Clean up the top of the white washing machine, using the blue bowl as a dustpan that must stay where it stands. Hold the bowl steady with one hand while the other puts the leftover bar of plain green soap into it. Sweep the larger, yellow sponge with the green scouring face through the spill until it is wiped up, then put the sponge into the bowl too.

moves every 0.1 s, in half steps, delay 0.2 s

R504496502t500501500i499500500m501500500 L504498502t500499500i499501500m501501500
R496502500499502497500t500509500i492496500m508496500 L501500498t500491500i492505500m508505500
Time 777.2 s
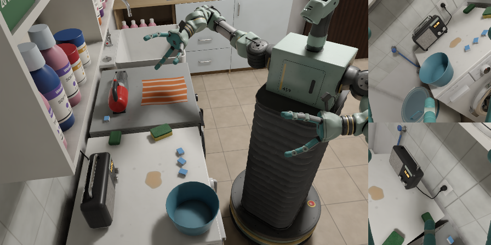C542 R472636498438522425423503564142t500418647i571541647m429541647e525643608 L575657413403517516519513597142t500582647i571459647m429459647e671703387

R482512495497506494500t500512500i490494500m510494500 L497504496497502496500t500488500i490506500m510506500
R460528490493514487500t500511500i491494500m509494500 L490510492496502495500t500489500i490505500m510505500
R439544483491520479500t500501500i499499500m501499500 L485516490495504493500t500492500i490505500m509505500
R421556482488526473500t500502501i495497501m505497501 L479522484494504490500t500494500i490505500m510505500
R408566481485532469500t500499500i498499500m502499500 L474528481492506486500t500495500i490506500m510506500
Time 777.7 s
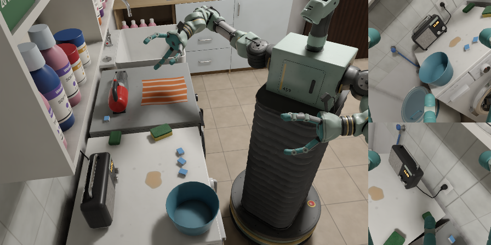C542 R468638498436523427426506567123t500430647i560535647m440535647e521644606 L574658412403519517520514597123t500570647i560465647m440465647e671702386

R403570486481534467500t500502499 L469532478491506484500t500495500i491506500m509506500
R403572490480536466500t500500499i502501499m498501499 L465536476487508482500t500493500i490506500m510506500
R407570495480536466500t500504500i496498500m504498500 L462540473487508482500t500492500i490506500m510506500
R411568500478536465500t500502500i500500499m500500499 L461544472486510479500t500492500i490506500m510506500
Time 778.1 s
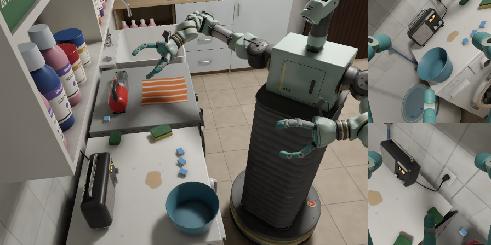C542 R452649495429529436441525577121t500431647i559534647m441534647e513648599 L569664409406527519524517596098t500562647i547473647m452473647e669700385

R416566504478536465500t500504501i496498501m504498501 L459544471486510479500t500492500i490506500m510506500
R420564509477536467500t500500499i502501500m498501500 L459544471485510478500t500492500i490506500m511506500
R424562511477536467500t500499500i501501500 L458544473485510478500t500491500i489506500m511506500
R427562513477538467500m498501499 L458546473485510478500t500489500i489506500m511506500
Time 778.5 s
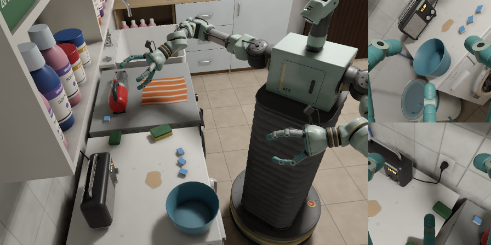C542 R440659495424535445459541582116t500434647i557533647m443533647e506652593 L563670405410537521530520593077t500553647i537479647m463479647e666696383

R432562513477538467500 L458544473486510479500t500488500i495503500m505503500
R434562512477538467500 L459546471486508479500t500488500i496502500m504502500
R440564510477536467500 L459544471485508478500t500487500
R444564511477536467500 L459544471485508478500t500497499i494504498m506504498e449474493
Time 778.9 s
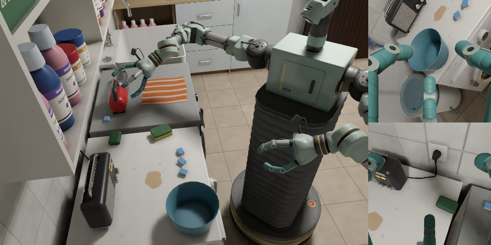C542 R428670497421543456487557581119t500432647i558534647m442534646e502656587 L556678401416550523538524589051t500538647i527484647m473484647e660692381

R449564511477536467500 L458544473485510478500t500496500i499501500m501501500
R451564510479538468500 L458544473485510478500t500497500
R455566507479538468500 L458544473485510478500
R460566506481540469500 L458544473485508478500t500498500m499499500
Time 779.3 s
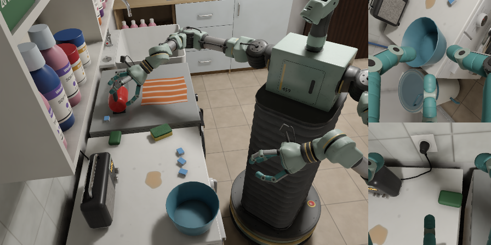C542 R420679499422551464509566575119t500432647i558534647m441534646e498659581 L550685397423559522544525586042t500532647i524486646m476487646e653688380

R464566503481540469500 L456544472486508479500
R470566502481540469500 L456544472487508477500
R473566499481540469500 L457544470487510477500
R478566499481540469500 L457544470485510478500
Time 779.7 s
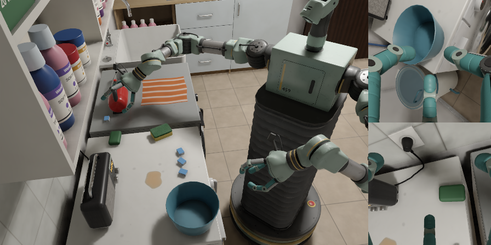C542 R413690500425561473534570563119t500432647i558534647m441534646e494664574 L544692393431569521551526582042t500529647i525486647m475486647e646683379

R481566497482542470500 L458544473485510478500
R487566495482542470500 L458544473485510478500
R491566491484544471500 L460542474485508481500
R498564487486544472500 L463540475487508482500
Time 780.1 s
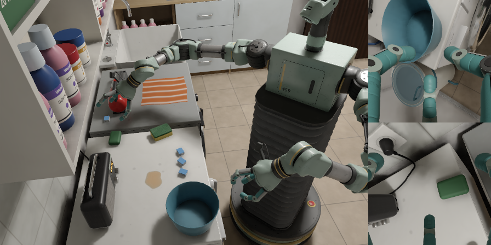C542 R409700500431570482557568547119t500432647i558534647m441534646e492668566 L537699388441578520559525577042t500529647i525486647m475485647e636678380

R501564485486544472500 L467536477488506484500
R506562485488544473500 L470532479490506485500
R509558484488540473500e485514432 L475526484492506486500
R509550487490536476500e487506440 L480522487492504489500
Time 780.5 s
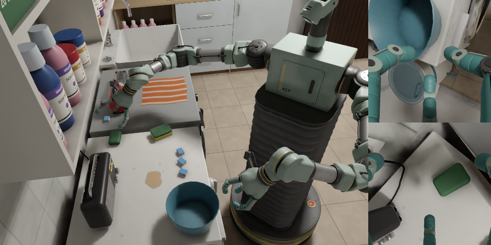C542 R409711498439579491575561527119t500432647i558534647m441534646e489672557 L531706384449585517564524573042t500529647i525486647m475485647e628675382

R508540489492530482500e488500448 L483516489493504492500
R508530490494524485500 L489514492495502493500
R507518495496516491500 L492508493496502495500
hold
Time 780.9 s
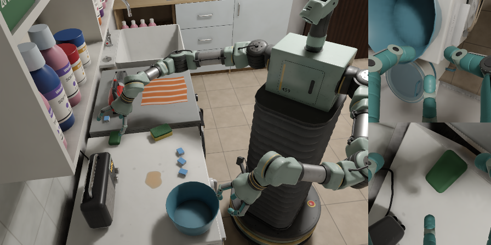C542 R410719497448585497585552509119t500432647i558534647m441534646e488673551 L528710382455588515567523570042t500529647i525486647m475485647e622672384

hold
R504498500
hold
hold
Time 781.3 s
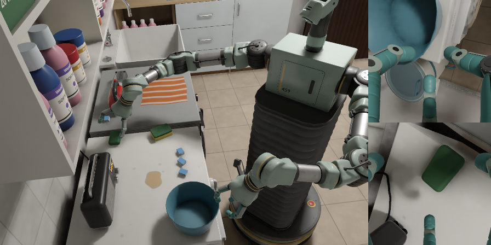C542 R410721496451587498587549504119t500432647i558534647m441534646e488673549 L526711381457589514568523569042t500529647i525486647m475485647e621672384

hold
hold
R504494500
R506492501 L506496501
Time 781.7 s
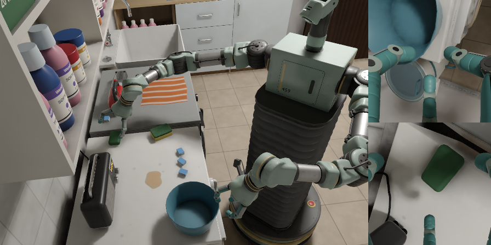C542 R410721496451587498587549504119t500432647i558534647m441534646e488673549 L526711381457589514568523569042t500529647i525486647m475485647e621672384

hold
L506496501
hold
hold
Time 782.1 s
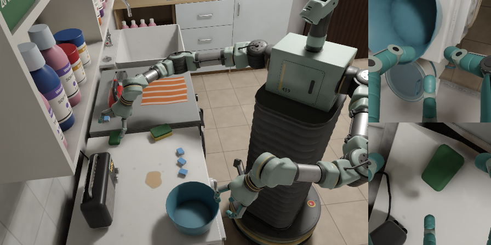C542 R410721496451587498587549504119t500432647i558534647m441534646e488673549 L527711381457589514568523569042t500529647i525486647m475485647e621672384

R497504501 L494508503
R491516500 L483518507
R482530499 L472532510
R476544498 L466542511
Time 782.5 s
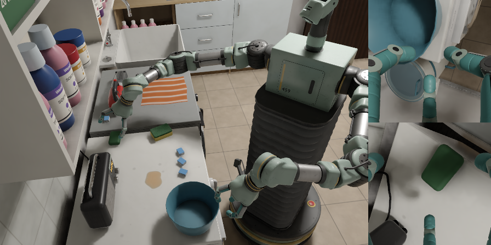C542 R410721496451587498587549504119t500432647i558534647m441534646e487673549 L526711381457589514568523569042t500529647i525486647m475485647e620672385

R471550498 L472550510
R469552499e497518451 L482552508e471534523
R471548498 L491550504e481534519
R475542500 L496542503e484530516
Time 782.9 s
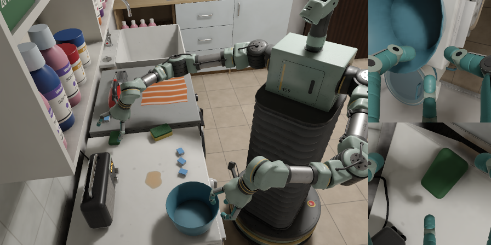C542 R406728496451587498587549504119t500432647i558534647m441534646e487676544 L521718383457589514568522569042t500529647i525486647m475485647e616676388

R482534499 L501528503e489522512
R488526500 L501514503
R493516501
hold
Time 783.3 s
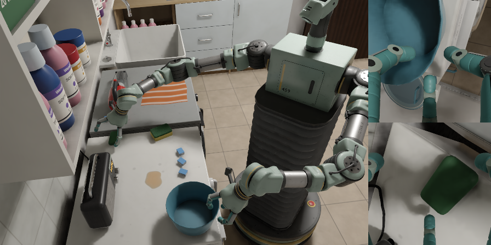C542 R402735495451587498587549504119t500432647i558534647m441534646e487678539 L520724383457589514568523569042t500529647i525486647m475485647e615680389

R502500501
R504498500t500506500i497498500m504498500 L504498500t500495500i496502500m504502500
Rt500513500i491494500m511494500 Lt500494500i495503500
Ri491494500 Lm504503500
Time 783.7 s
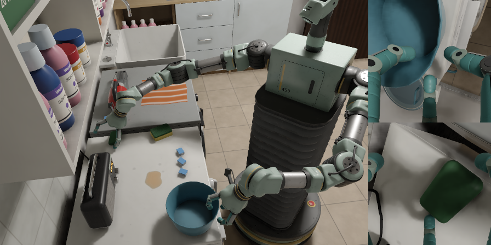C542 R401737496451587498587549504119t500432647i558534647m442534646e487679538 L520725383457589514568523569042t500529647i525486647m475485647e615680389

Ri490494499m510494500 Lt500494500i495503500m504503500
Rt500504500i496498500m505497501 Lt500494500i495503500m504503500
Rt500503500i501501500m501500500 Lt500494500i495503500m504502500
Rt500494500i497499500m504499500 Lt500494500i495503500m505502500
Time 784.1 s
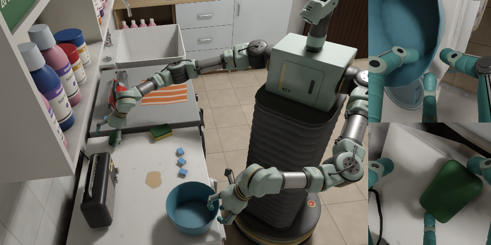C542 R401737495451587498587549504096t500445647i549528646m451527646e487679538 L520725383457589514568523569027t500520647i519489647m480489647e615680389

Rt500496500i491496500m508496500 Lt500494500i495503500m505502500
Rt500501500i486493499m513493499 Lt500494500i495503500m505502500
Rt500505500i486493499m513493499 Lt500494500i495503500m505503500
Lt500494500i494503500m504503500
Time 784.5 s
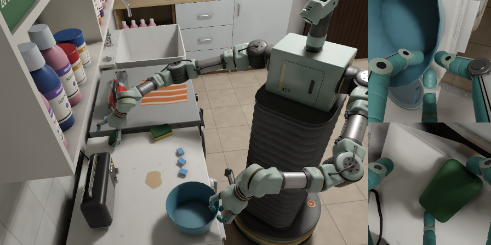C542 R401737495451587498587549504097t500442647i549527647m452526647e487679538 L520725383457589514568523569016t500514647i514492647m485491647e615680389

Lt500494500i494503500m505503500
Lt500499499i498501499m505503500
Lm505503500
Lm505503500
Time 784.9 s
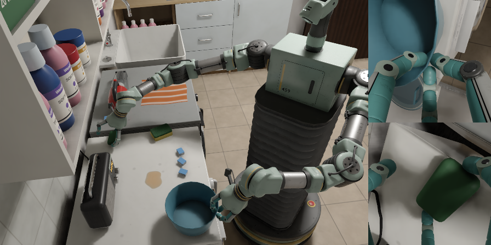C542 R401737495451587498587549504091t500447647i548524646m452523646e487679538 L520725383457589514568523569005t500508648i510494649m490494647e615680389

Lt500497499i496503498m502501499
Lt500493497i491505495m505503496
Lt500490496i487507493m508504494
Lt500493496i489506494m507504495
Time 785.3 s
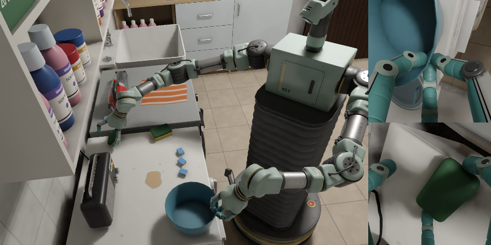C542 R401737495451587498587549504091t500447647i548524646m452523646e487679538 L520725383457589514568523569003t500509647i510494648m493496647e615680389

Lt500494497i490506495
hold
hold
hold
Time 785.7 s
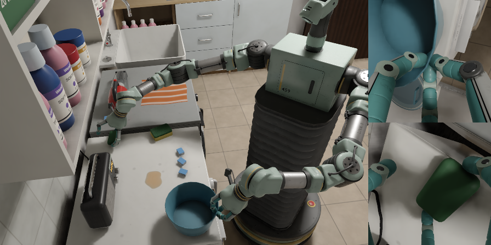C542 R401737495451587498587549504091t500447647i548524646m452523646e487679538 L520725383457589514568523569001t500507646i509494647m493497646e615680389

hold
hold
hold
Li489507494m508504496
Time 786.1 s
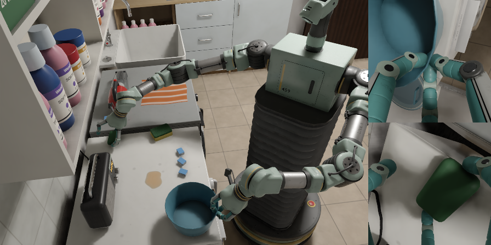C542 R401737495451587498587549504091t500447647i548524646m452523646e487679538 L520725383457589514568523569001t500508646i509494647m493497646e615680389

Lt500493497m508504495
hold
hold
Li488507493m509504495
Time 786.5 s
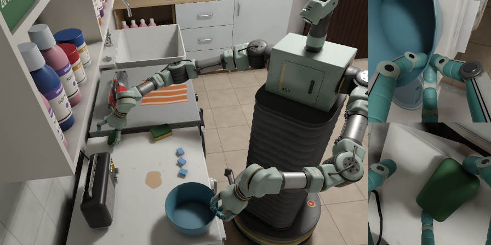C542 R401737495451587498587549504091t500447647i548524646m452523646e487679538 L520725383457589514568523569001t500507647i509494648m493497646e615680389

hold
hold
Lt500492496
hold
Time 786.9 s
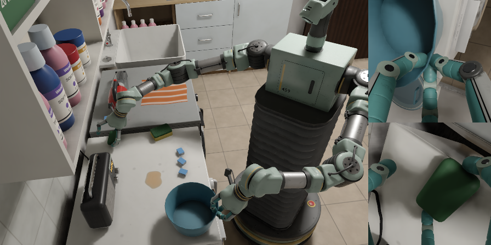C542 R401737495451587498587549504091t500447647i548524646m452523646e487679538 L520725383457589514568523569001t500507647i509494648m493497646e615680389

Li487508492m510505494
hold
hold
hold
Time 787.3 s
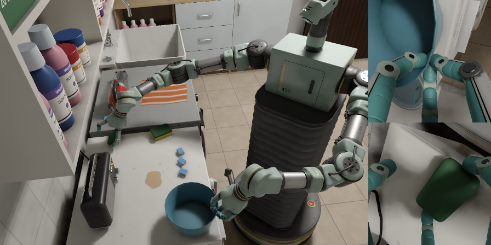C542 R401737495451587498587549504091t500447647i548524646m452523646e487679538 L520725383457589514568523569001t500507647i509494648m493497646e615680389

hold
hold
hold
hold
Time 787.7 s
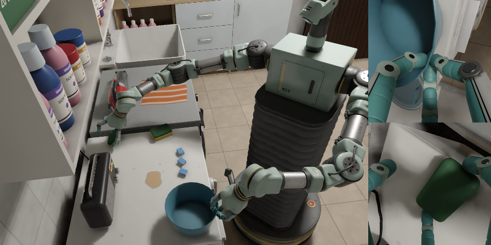C542 R401737495451587498587549504091t500447647i548524646m452523646e487679538 L520725383457589514568523569001t500507647i509494648m493497646e615680389

hold
hold
hold
hold
